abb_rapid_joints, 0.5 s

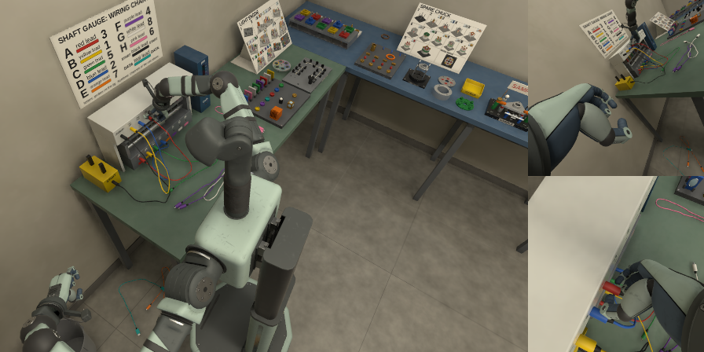R joints 131 33 21 77 38 -25 76, 630 -362 1079, 58 48 -66, -17 -72 -67, 13, tips 14 21 91, 14 58 92, 5 36 63, -8 34 55. L joints 148 101 49 117 59 -32 -98, 392 302 1100, 4 -41 -91, -67 67 -33, 14, tips 14 -21 90, 14 -58 92, 5 -37 62, -8 -34 56. Torso joints 807. Base. Camera -157 462 2106, 19 -59 -79, -91 -40 8
T_ROB_R: MoveAbsJ [131.3,33.3,21.3,77.2,37.9,-25.0,76.2], vmax, fine, tool0;
T_ROB_R: g_MoveTo 13.2;
T_ROB_R: Set_thumb [14.3,21.4,90.8];
T_ROB_R: Set_index [14.3,58.0,91.8];
T_ROB_R: Set_middle [4.9,36.5,63.1];
T_ROB_R: Set_ring [-8.4,33.6,55.4];
T_ROB_L: MoveAbsJ [148.3,101.3,49.4,116.8,58.9,-32.1,-98.0], vmax, fine, tool0;
T_ROB_L: g_MoveTo 13.7;
T_ROB_L: Set_thumb [14.2,-21.1,90.3];
T_ROB_L: Set_index [14.1,-58.1,91.6];
T_ROB_L: Set_middle [4.6,-36.7,62.3];
T_ROB_L: Set_ring [-8.2,-33.6,55.6];
Set_torso [806.7];
Set_base [0.0,0.0,0.0];

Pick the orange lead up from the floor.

T_ROB_R: MoveAbsJ [141.3,37.9,18.8,88.9,41.3,-21.9,75.1], vmax, fine, tool0;
T_ROB_R: g_MoveTo 13.4;
T_ROB_R: Set_thumb [13.8,20.7,90.7];
T_ROB_R: Set_index [14.3,57.9,91.8];
T_ROB_R: Set_middle [4.7,36.3,63.2];
T_ROB_R: Set_ring [-8.4,33.6,55.5];
T_ROB_L: MoveAbsJ [148.3,101.3,49.5,116.8,59.0,-32.1,-98.0], vmax, fine, tool0;
T_ROB_L: g_MoveTo 13.3;
T_ROB_L: Set_thumb [14.3,-21.0,90.3];
T_ROB_L: Set_index [13.9,-58.0,91.2];
T_ROB_L: Set_middle [4.6,-36.9,62.5];
T_ROB_L: Set_ring [-8.2,-33.3,55.6];
Set_base [0.1,0.0,0.0];
